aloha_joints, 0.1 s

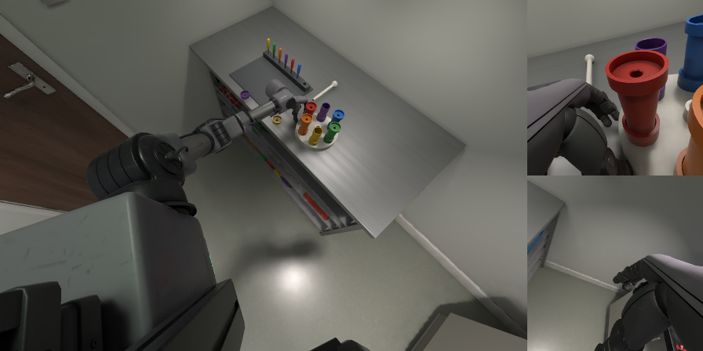R joints -9 120 130 72 -39 61, 485 -385 1224, 0 0 -100, 100 0 0, 96, tips 15 -12 123, 26 105 124, 5 106 125, -16 106 122, -40 102 103. L joints 17 37 70 46 -50 20, 571 538 891, 18 -35 -92, -89 -46 0, 54, tips 12 -11 124, 24 -80 125, 5 -80 125, -11 -40 66, -27 -37 59. Torso joints 766. Base. Head 69 69. Camera 180 53 1613, 13 34 -93, 93 -36 0
[0.300, 0.643, 1.227, 0.797, -0.865, 0.344, 0.56, 0.012, -0.011, 0.124, 0.024, -0.080, 0.125, 0.005, -0.080, 0.125, -0.011, -0.040, 0.066, -0.027, -0.037, 0.059, -0.159, 2.096, 2.261, 1.261, -0.681, 1.067, 1.00, 0.015, -0.012, 0.123, 0.026, 0.105, 0.124, 0.005, 0.106, 0.125, -0.016, 0.106, 0.122, -0.040, 0.102, 0.103, 0.766, 0.000, 0.000, 0.000, 1.199, 1.199]

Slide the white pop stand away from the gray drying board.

[0.313, 0.608, 1.234, 0.749, -0.869, 0.376, 0.40, 0.016, -0.024, 0.123, 0.024, -0.074, 0.124, 0.005, -0.074, 0.124, -0.011, -0.040, 0.063, -0.027, -0.037, 0.056, -0.158, 2.096, 2.259, 1.265, -0.681, 1.062, 1.00, 0.015, -0.012, 0.123, 0.026, 0.105, 0.124, 0.005, 0.106, 0.125, -0.016, 0.106, 0.122, -0.040, 0.102, 0.103, 0.766, 0.000, 0.000, 0.000, 1.198, 1.199]
